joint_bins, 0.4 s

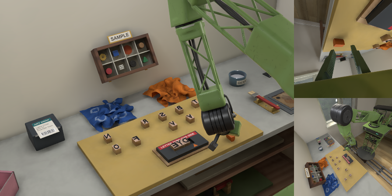R joints -3 65 141 43 -62 25, 643 -117 62, 41 -59 -70, 82 57 0, 44. Torso joints 852. Base. Camera -193 701 934, 74 -43 -52, -54 -84 -7

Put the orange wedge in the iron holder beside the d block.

123 123 109 190 164 122 108 128 128 128 128
